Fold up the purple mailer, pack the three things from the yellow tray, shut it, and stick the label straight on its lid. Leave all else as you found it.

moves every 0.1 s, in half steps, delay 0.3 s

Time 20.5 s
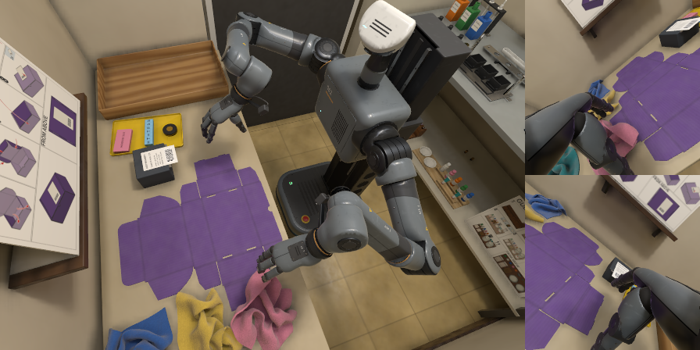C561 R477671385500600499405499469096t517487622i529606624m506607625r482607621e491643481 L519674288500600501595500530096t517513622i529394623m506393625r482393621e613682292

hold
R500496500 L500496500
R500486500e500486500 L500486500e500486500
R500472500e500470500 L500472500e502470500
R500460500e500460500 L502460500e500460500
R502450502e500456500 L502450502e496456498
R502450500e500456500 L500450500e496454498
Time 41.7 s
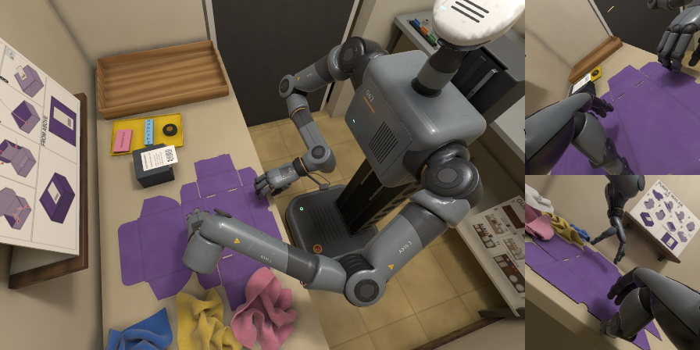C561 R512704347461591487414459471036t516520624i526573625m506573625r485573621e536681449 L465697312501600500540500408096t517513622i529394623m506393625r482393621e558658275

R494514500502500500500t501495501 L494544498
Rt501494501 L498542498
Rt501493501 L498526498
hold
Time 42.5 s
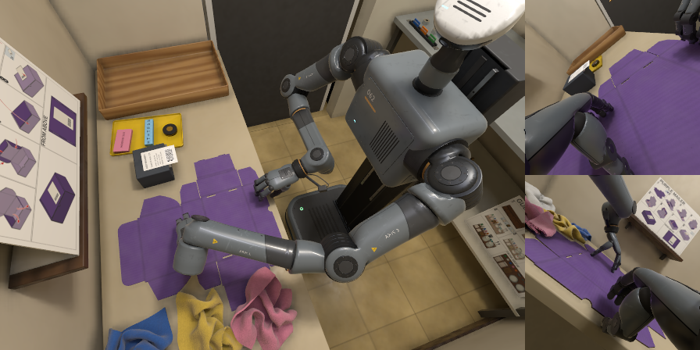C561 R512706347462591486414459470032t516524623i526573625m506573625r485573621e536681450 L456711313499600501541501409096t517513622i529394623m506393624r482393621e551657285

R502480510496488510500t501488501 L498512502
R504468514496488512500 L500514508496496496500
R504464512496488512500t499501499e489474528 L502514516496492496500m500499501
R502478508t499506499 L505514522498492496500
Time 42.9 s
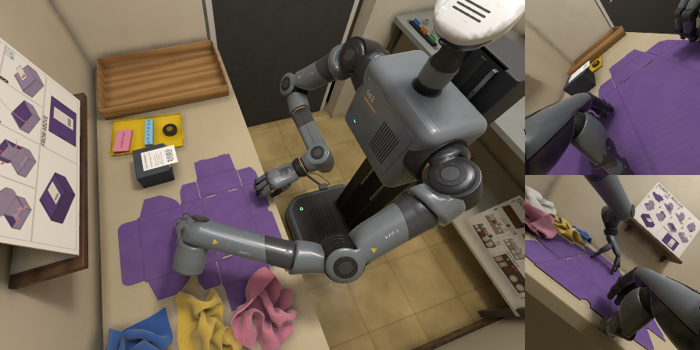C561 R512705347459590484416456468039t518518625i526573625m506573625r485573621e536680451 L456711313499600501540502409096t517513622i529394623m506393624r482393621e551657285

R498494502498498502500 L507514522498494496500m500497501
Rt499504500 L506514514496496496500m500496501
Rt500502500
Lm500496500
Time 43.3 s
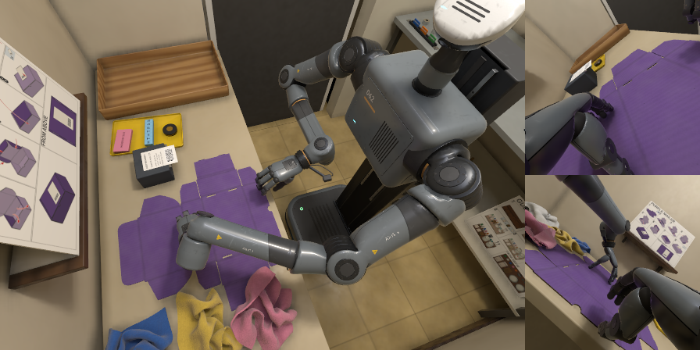C561 R513699350455587479421450464039t517517624i526573625m506573625r485573621e535676457 L456710316498600502545502411096t517513622i529394623m506395625r482393621e552659285

Lm500496500
Lm500495499
hold
R496500500
hold
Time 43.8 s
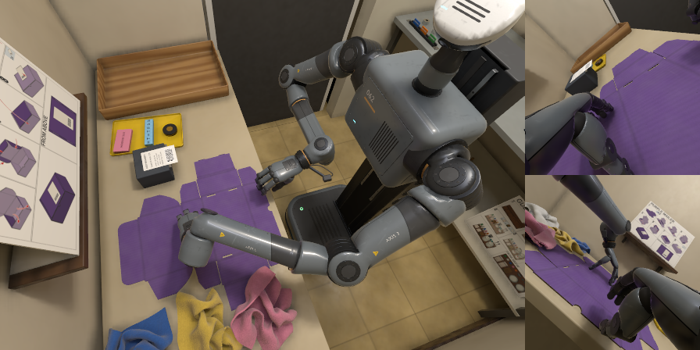C561 R513699349454586479422450464037t517520624i526573625m506573625r485573621e535676457 L456710317498600501547502412096t517513622i529394623m506395625r482393621e554660284

R496502500 Lm500496500
hold
hold
hold
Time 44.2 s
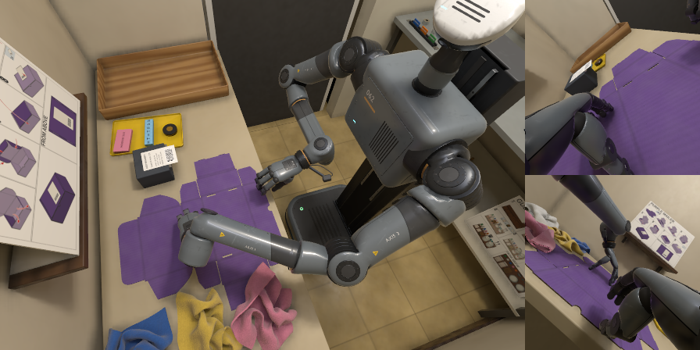C561 R513699349454586479422450464037t517520624i526573625m506573625r485573621e535676457 L456710317498600501546502411096t517513622i529394623m506393624r482393621e553660284

L516478496494502494500
L534446485490504492500
L553446470486504492500m500502500
R502498500500498500500 L577468458482506491500m500503500
L585480451480508489500m500503500
L585484451480508489500e550490444
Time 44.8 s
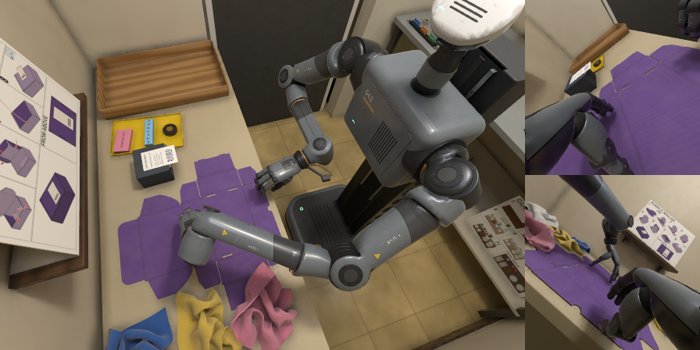C561 R512699350455587479421450464037t517520624i526573625m506573625r485573621e535676457 L459705316500600498545498411096t517513622i529394623m506389625r482393621e555659280

L585486453480506489500
L585486453480506489500
L585484451480508491500
L587484451480508489500
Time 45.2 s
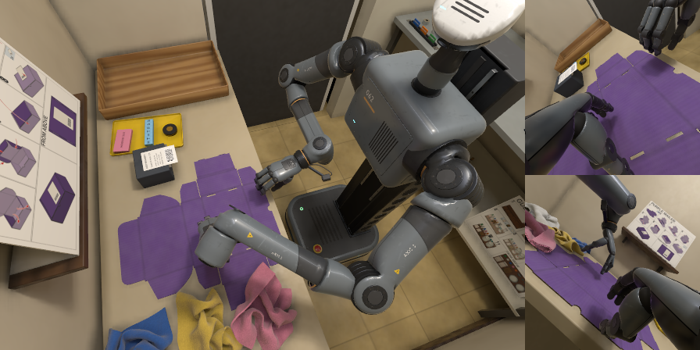C561 R512699349455587478422450463037t517520624i526573625m506573625r485573621e535676458 L477699305506598483540482410096t517513622i529394623m506392624r482393621e566659268

L587486451480506489500
L581494452480506489500
L563528458486506492500
L543556461492502494500
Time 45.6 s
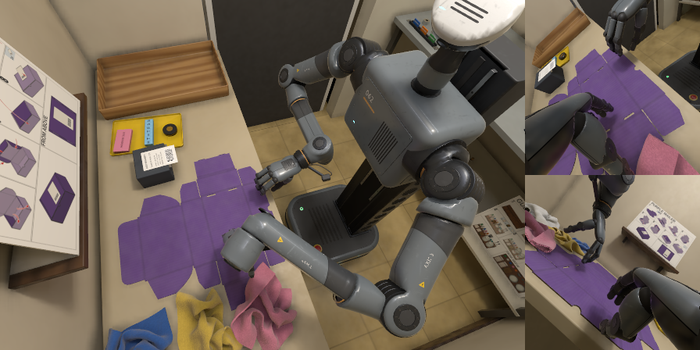C561 R512699349455587478422450463037t517520624i526573625m506573625r485573621e535676458 L496696294511594468534466412096t517513622i529394623m506393624r482393621e579656259

L527544459496500496500
L517514457
L515500460
L515498460
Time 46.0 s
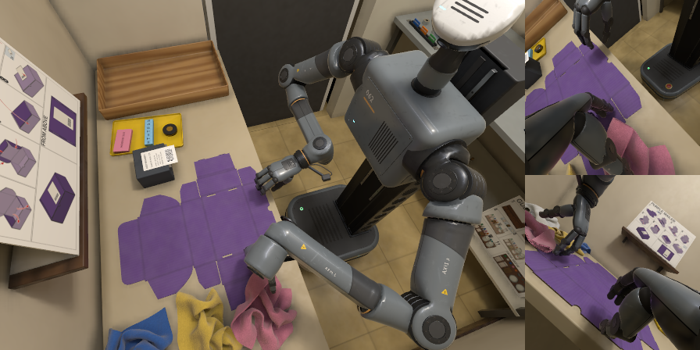C561 R512699349455587478422450463037t517520624i526573625m506573625r485573621e535676458 L510701284514589458529455415096t517513622i529394623m506393624r482393621e590654253

L515500458
L513500460
L507500476
hold
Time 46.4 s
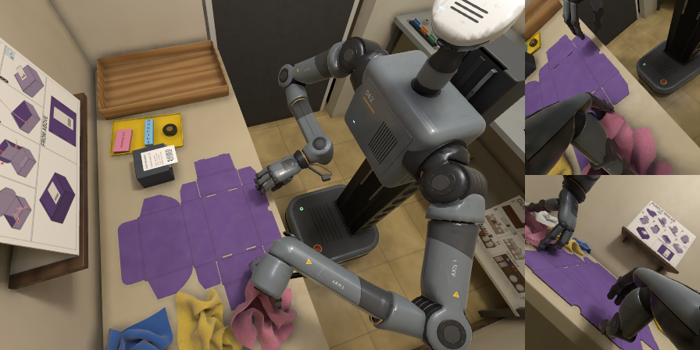C561 R512699349455587478422450463037t517520624i526573625m506573625r485573621e535676457 L513703275515589457529455416096t517513622i529394623m506393624r482393621e596652251

L500498500
hold
hold
hold
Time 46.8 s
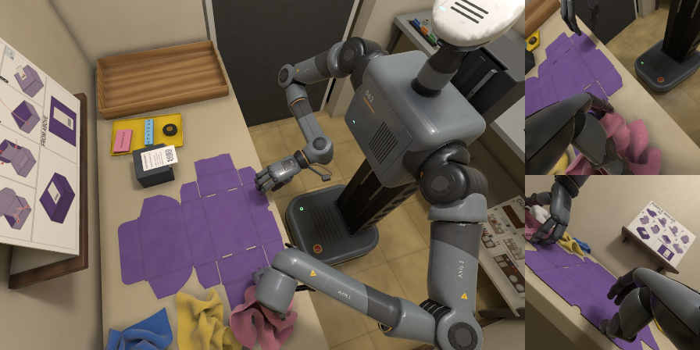C561 R512699349455587478422450463037t517520624i526573625m506573625r485573621e535676457 L515703269515589457529455416096t517513622i529394623m506393624r482393621e599651250

L502500484
L503500470
L505500464
L505500464
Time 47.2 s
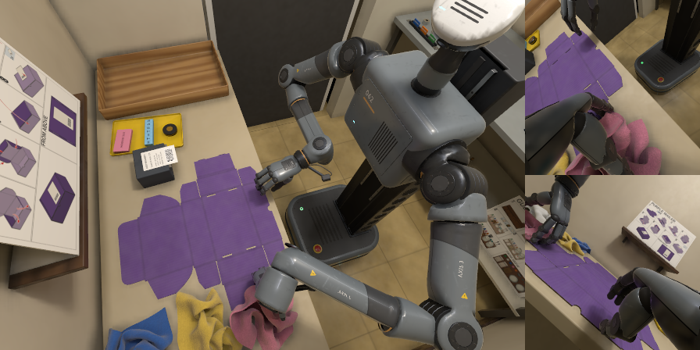C561 R512699349455587478422450463037t517520624i526573625m506573625r485573621e535676457 L515703269515589457529455416096t517513622i529394623m506393624r482393621e599651250

L505500466
L501496472
L486476508
L468454551
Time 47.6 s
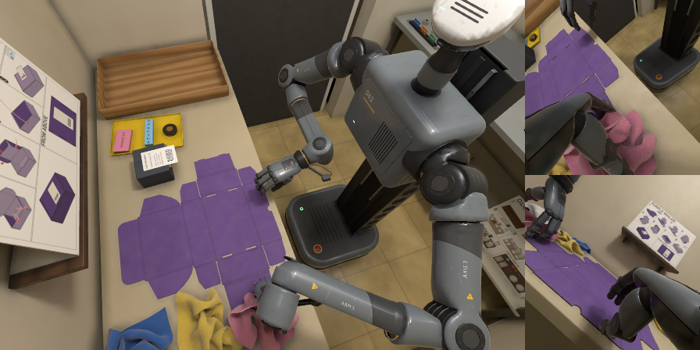C561 R512699349455587478422450463037t517520624i526573625m506573625r485573621e535676457 L516703261515589457529455416096t517513622i529394623m506393624r482393621e601649249

L452454571
L444464574500500500500
L438478570506500502500
L432490566512498504500
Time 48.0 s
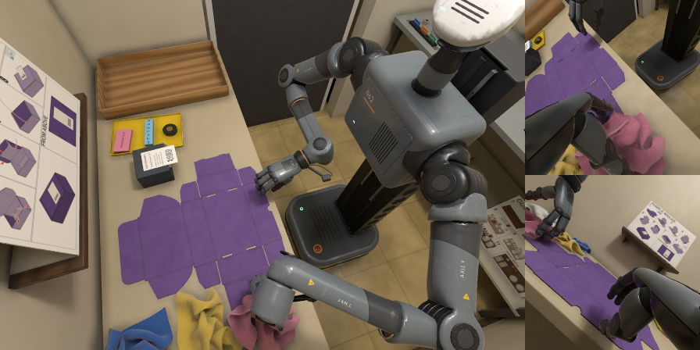C561 R512699349455587478422450463037t517520624i526573625m506573625r485573621e535676457 L512696266515589457529455416096t517513622i529394623m506393624r482393621e597648250

L428502562516496508500
L426512558518496509500
L426516554520496509500
L424518554520496509500
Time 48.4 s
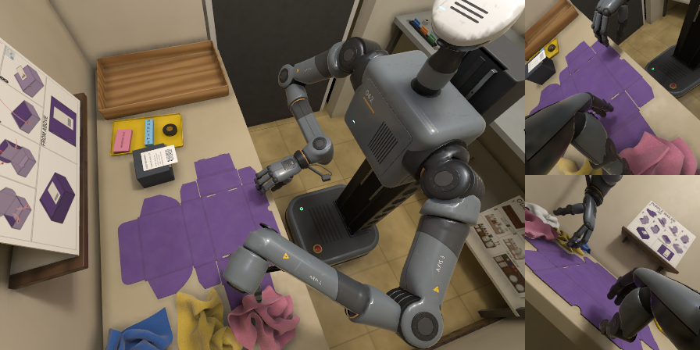C561 R512699349455587479422450463037t517520624i526573625m506573625r485573621e535676457 L497693281514592462530460414096t517513622i529394623m506393624r482393621e581651255

L424518554520496509500
L424516554520496511500
L424516556520496511500
R500502500500502500500 L424518556522496511500
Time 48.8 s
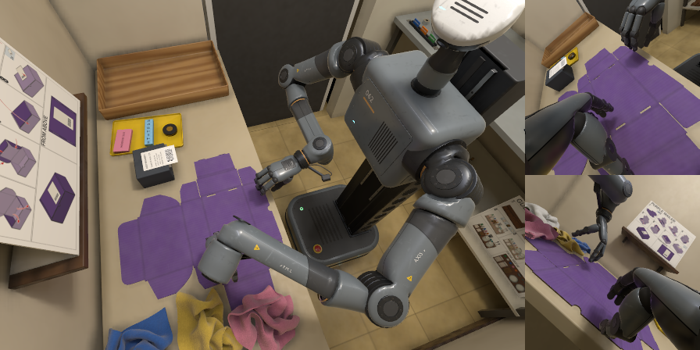C561 R512699349455587479422450463037t517520624i526573625m506573625r485573621e535676457 L480696294510597477535475410096t517513622i529394623m506393624r482393621e569655264

R498508496502506494500 L424518556522496509500
R496516492504512490500 L429520550518496509500
R494518490506514488500 L455530529510496508500
R494518488506512488500 L484542506504498504500
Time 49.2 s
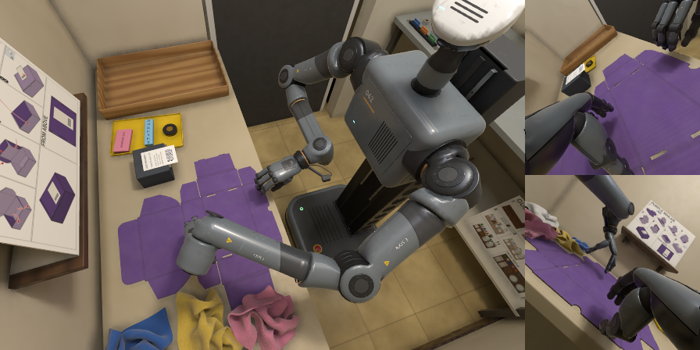C561 R512700349455587479421451464037t517520624i526573625m506573625r485573621e535676457 L463700308504600493539492408096t517513622i529394623m506393624r482393621e557656275

R496520490504508494500 L500546496
R496520496 L502542496
R498512500 L500524500
L500514500
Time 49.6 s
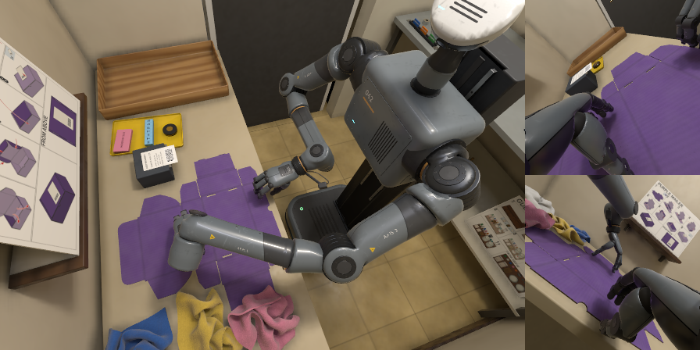C561 R511704347462591486414459470037t517520624i526573625m506573625r485573621e536681451 L455708314501600500540500408096t517513622i529394623m506393624r482393621e550655285

R498504502 L500514500
L500512500498500498500
Lm500499501
R496504500 L500512500
